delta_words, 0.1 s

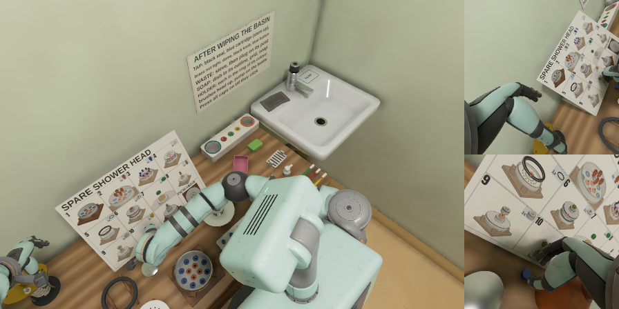R -293 926 331, 0 100 0, -40 0 92, 31, tips 13 18 105, 20 61 106, 5 61 105. L -464 655 186, 0 100 0, 39 0 -92, 81, tips 13 10 103, 18 -89 104, 3 -90 105. Base. Camera 968, -3 80 60, 100 4 0

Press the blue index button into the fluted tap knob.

R right 1 down 18 near 4 tipaway 0 open 1t500500500i500500500m500500500 L right 0 tipaway 0
